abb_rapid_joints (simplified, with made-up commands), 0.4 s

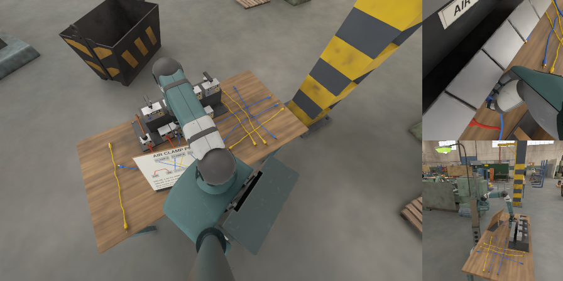R joints 23 70 95 25 93, 475 -140 879, 14 59 -79, -44 -68 -59, 8, tips 9 33 124, 19 57 125, 3 55 126. Torso joints 880. Base. Head -51 63. Camera -23 125 1811, 28 -35 -89, -78 -62 0
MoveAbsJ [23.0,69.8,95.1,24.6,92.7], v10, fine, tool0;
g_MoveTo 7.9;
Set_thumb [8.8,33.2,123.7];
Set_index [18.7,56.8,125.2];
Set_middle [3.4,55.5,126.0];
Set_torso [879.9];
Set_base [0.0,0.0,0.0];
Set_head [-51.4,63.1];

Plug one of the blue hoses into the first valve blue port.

MoveAbsJ [22.8,70.7,91.6,26.5,93.1], v40, fine, tool0;
g_MoveTo 0.0;
Set_thumb [17.5,56.3,115.6];
Set_index [19.7,41.4,118.9];
Set_middle [4.6,45.9,121.1];
Set_head [-51.3,63.1];
